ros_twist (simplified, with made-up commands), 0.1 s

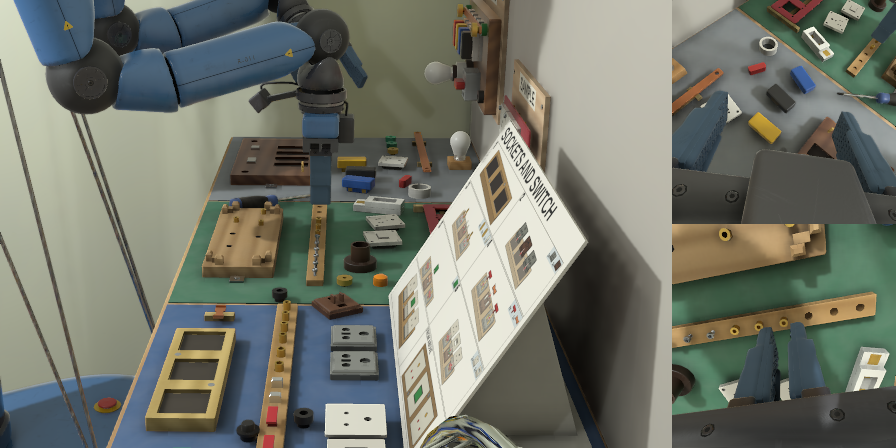R 466 -76 54, -1 -1 -100, 1 100 -1, 14. L 485 239 151, 44 -69 -57, -85 -53 0, 94. Base. Camera 483 -1483 510, 0 94 -34, 100 0 1

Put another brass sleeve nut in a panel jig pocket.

right_twist: {linear: {x: 0.000, y: 0.000, z: 0.000}, angular: {x: 0.00, y: 0.00, z: 0.00}}
right_gripper: {position: 0.014}
left_twist: {linear: {x: 0.000, y: 0.000, z: 0.000}, angular: {x: 0.00, y: 0.00, z: 0.00}}
left_gripper: {position: 0.094}
cmd_vel: {linear: {x: 0.000, y: 0.000}, angular: {z: 0.00}}
